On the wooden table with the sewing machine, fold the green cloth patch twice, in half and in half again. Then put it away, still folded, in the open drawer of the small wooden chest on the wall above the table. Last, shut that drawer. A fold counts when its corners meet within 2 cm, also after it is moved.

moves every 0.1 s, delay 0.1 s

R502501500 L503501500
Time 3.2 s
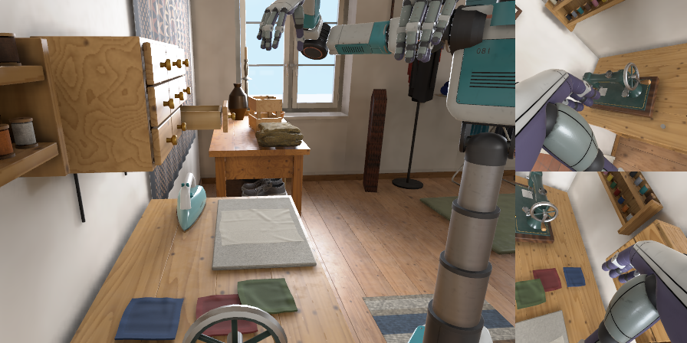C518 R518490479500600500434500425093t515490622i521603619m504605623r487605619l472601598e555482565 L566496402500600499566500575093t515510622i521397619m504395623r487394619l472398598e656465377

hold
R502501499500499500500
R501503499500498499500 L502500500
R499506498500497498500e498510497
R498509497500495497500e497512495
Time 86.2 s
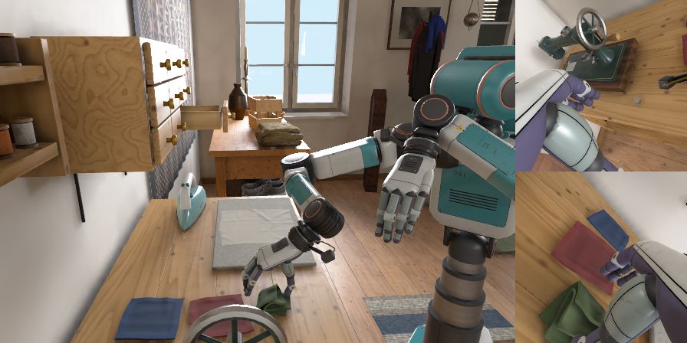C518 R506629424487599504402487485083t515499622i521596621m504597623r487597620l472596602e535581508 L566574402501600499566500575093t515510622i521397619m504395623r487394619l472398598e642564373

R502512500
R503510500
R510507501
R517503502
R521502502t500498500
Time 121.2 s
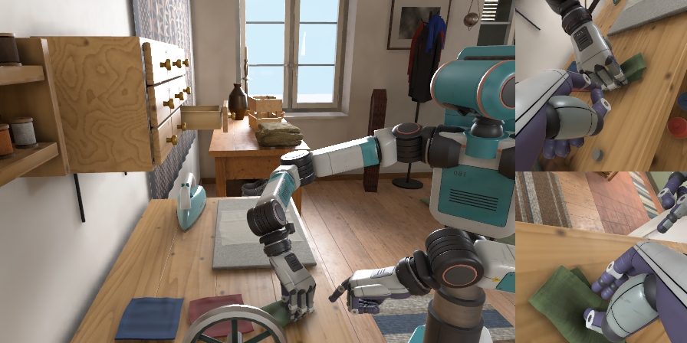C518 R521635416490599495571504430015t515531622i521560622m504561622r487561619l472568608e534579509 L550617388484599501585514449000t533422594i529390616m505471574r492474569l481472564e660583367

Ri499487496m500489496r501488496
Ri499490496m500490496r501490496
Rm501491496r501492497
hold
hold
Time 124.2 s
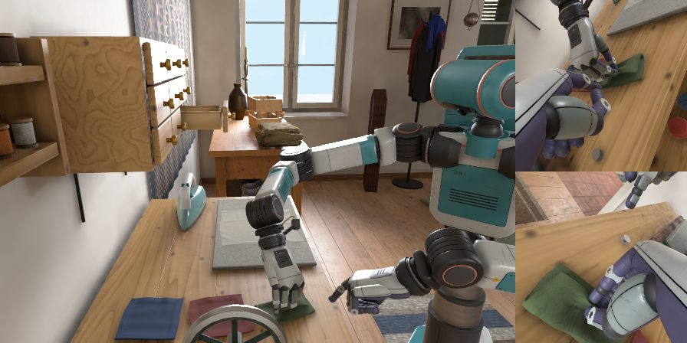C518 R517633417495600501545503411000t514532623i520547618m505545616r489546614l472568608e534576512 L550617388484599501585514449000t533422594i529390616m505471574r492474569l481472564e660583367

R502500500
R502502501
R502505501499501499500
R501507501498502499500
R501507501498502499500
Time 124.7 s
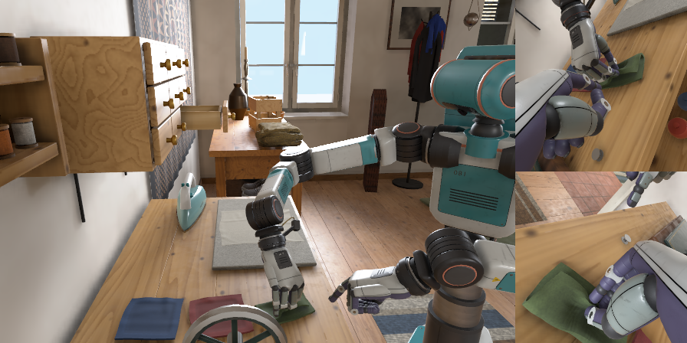C518 R517635417496600499543501410000t514532623i520547618m505545616r489546614l472568608e534577513 L550617388484599501585514449000t533422594i529390616m505471574r492474569l481472564e660583367

R502505501
hold
R502504500500500500500
hold
hold
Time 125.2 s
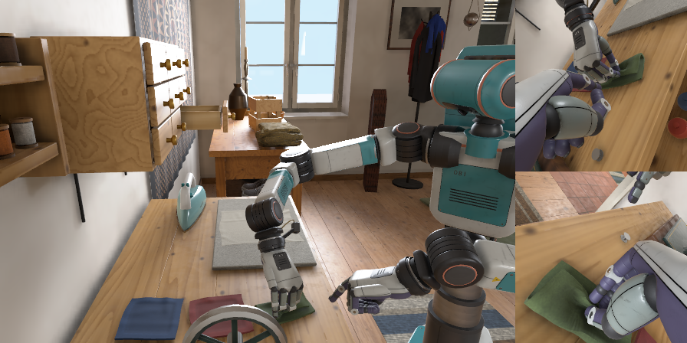C518 R517635417496600498542500409000t514532622i520547618m505545616r489546614l472568608e535578514 L550617388484599501585514449000t533422594i529390616m505471574r492474569l481472564e660583367

Ri500513504m499511505r500510504l501510499
Ri500510503m499509503r500509503
Ri500510503m499508503r500509503l501509499
Ri500510502m500508502r500509502
Ri500510502m500509502r500509502l500503500
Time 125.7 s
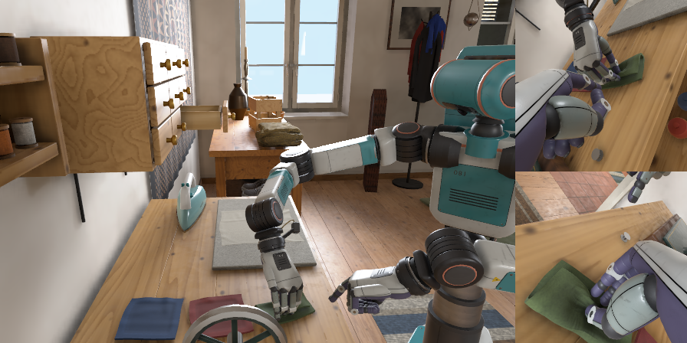C518 R517635417496600498542500409010t515533622i520560622m504556620r489557618l473579607e535578514 L550617388484599501585514449000t533422594i529390616m505471574r492474569l481472564e660583367

Ri500509501m500509502r500509501l499503500
Ri500509501m500509502r500509501
Ri500509501m500510502r499509501
Ri500510500m500510501r499510501
Rm500509501r499510500
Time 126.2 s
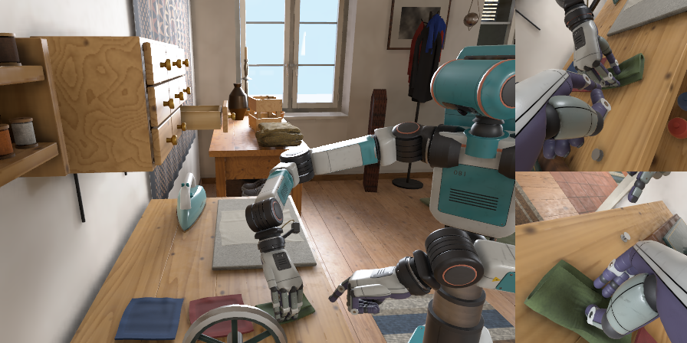C518 R517635417496600498542500409025t515534622i520576623m504571623r488572620l472582606e535578514 L550617388484599501585514449000t533422594i529390616m505471574r492474569l481472564e660583367

Rm500509500r500509500
Ri501502500
R503502500
R503497500i500501500
R502491501
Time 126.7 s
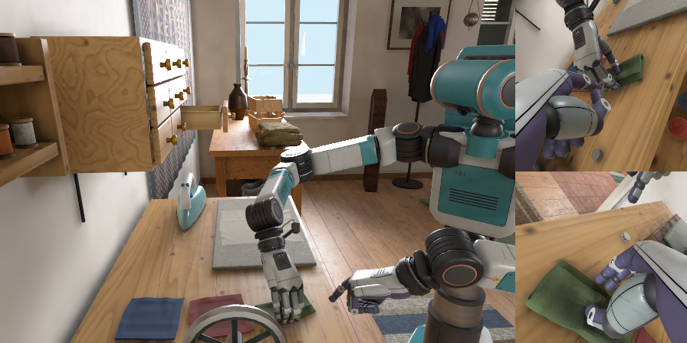C518 R517635417496600498542500409031t515534622i521580623m504580623r488581620l472582606e534578514 L550618388484599501585514449000t533422594i529390616m505471574r492474569l481472564e660583367

R501487503
R499486506501500500500
R497489512504500499500
R495493517507500499500e498492501
R494495519508500500500
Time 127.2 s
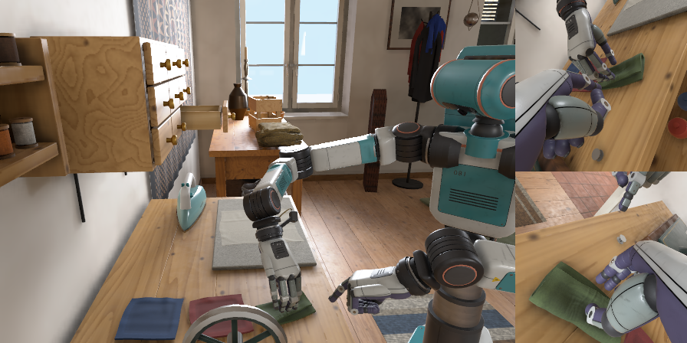C518 R515629421498600502542503409030t515535622i521580623m504580623r488581620l472582606e534575515 L550617388484599501585514449000t533422594i529390616m505471574r492474569l481472564e660583367

R494495520507500500500
R495496518506500499500
R496497514505500499500
R498498508
R500499503501500500500
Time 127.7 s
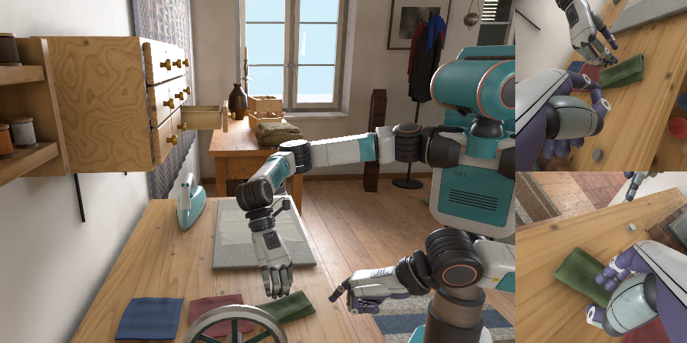C518 R512627431499599514542513410030t515535622i521580623m504580623r488581620l472582606e534571518 L550617388484599501585514449000t533422594i529390616m505471574r492474569l481472564e660583367

R501500501501500500500
R502500500
R502501500
R502507502500499500500
R502514504
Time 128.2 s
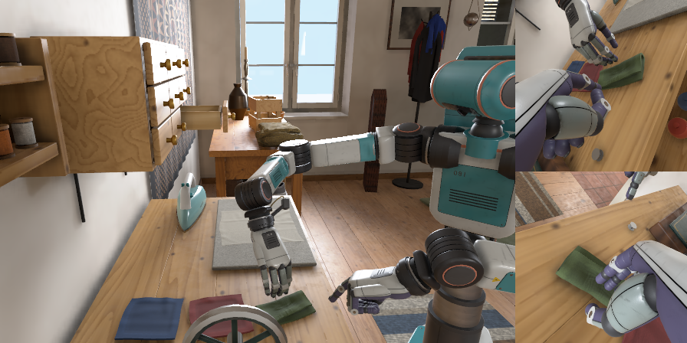C518 R512628431499599514543513411030t515535622i521580623m504580623r488581620l472582606e534572518 L550617388484599501585514449000t533422594i529390616m505471574r492474569l481472564e660583367

R502514504500499501500
R501512503
R501510501
R501509500
R502507501
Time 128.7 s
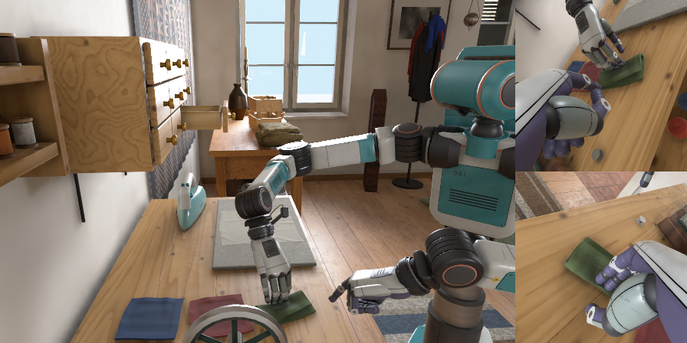C518 R511634432498599514544513411030t515535622i521580623m504579622r488581620l472582606e534574518 L550617388484599501585514449000t533422594i529390616m505471574r492474569l481472564e660583367

hold
hold
hold
hold
R502496501
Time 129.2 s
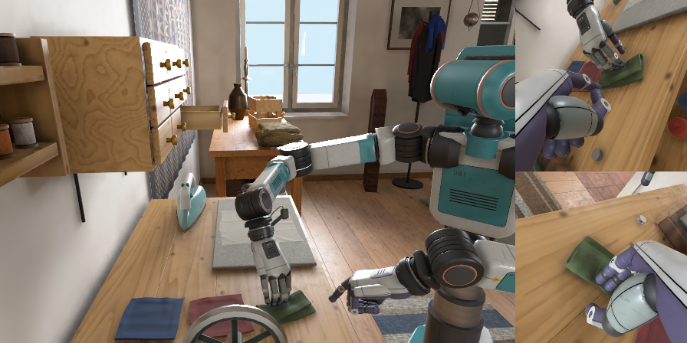C518 R511634432498599513544513411030t515535622i521580623m504579622r488581620l472582606e534574519 L550617388484599501585514449000t533422594i529390616m505471574r492474569l481472564e660583367

R503490502
R507488504
R512489507
R517493510
R519499512
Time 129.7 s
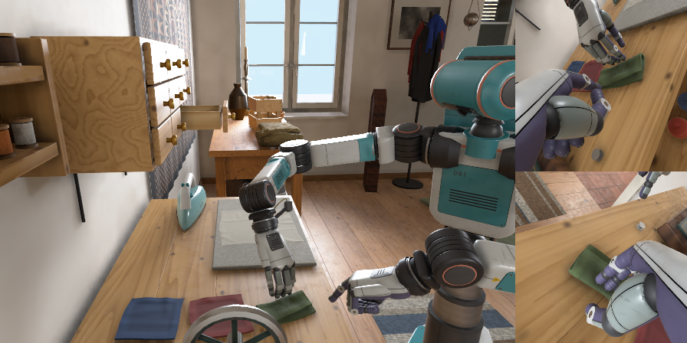C518 R516629435498599514544514411030t515535622i521580623m504580623r488581620l472582606e535572523 L550617388484599501585514449000t533422594i529390616m505471574r492474569l481472564e660583367

R517504510
R513506506e501499506
R507508502
R504509499
R503511498
